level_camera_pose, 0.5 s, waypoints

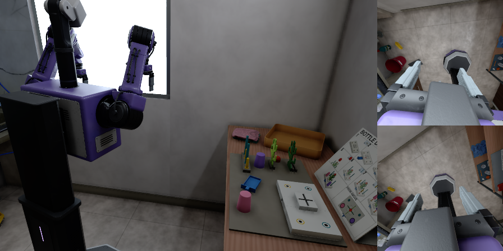R -236 292 1284, 0 100 0, 90 0 -44, 94. L -642 348 1423, 0 100 0, 90 0 -44, 94. Base. Camera 639, 1 37 93, 100 -3 0
R441573571500600500590500456094 L339587606500600500590500456094 B500500500

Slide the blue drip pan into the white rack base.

R442573571500600500590500456094 L340587606500600500590500456094 B595490373
